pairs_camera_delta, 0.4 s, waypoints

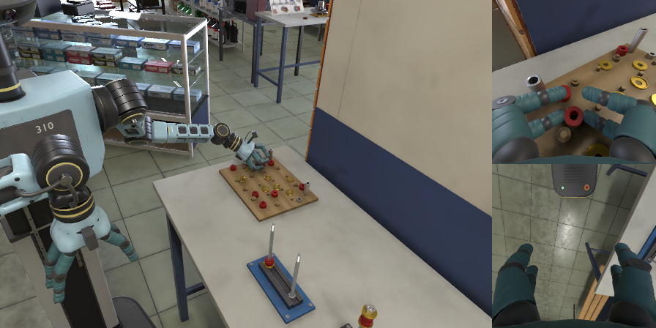R -269 182 619, -4 82 57, 74 -36 57, 112, tips 19 -66 131, 19 66 131, -19 66 131, -19 -66 131. L 86 -3 1370, 84 50 22, -12 56 -82, 17, tips 19 17 109, 19 -16 109, -19 -19 110, -19 18 110. Base. Camera 802, 3 -82 -57

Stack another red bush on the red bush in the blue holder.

R: position x=+0 y=+0 z=+0 | L: position x=+7 y=-14 z=-22 grip=+1 thumb thumb_x=+0 thumb_y=+0 thumb_z=+0 index index_x=+0 index_y=-1 index_z=+0 middle middle_x=+0 middle_y=+3 middle_z=-1 ring ring_x=+0 ring_y=-3 ring_z=-1 | base forward=+0 left=+0 turn_left=+0.0
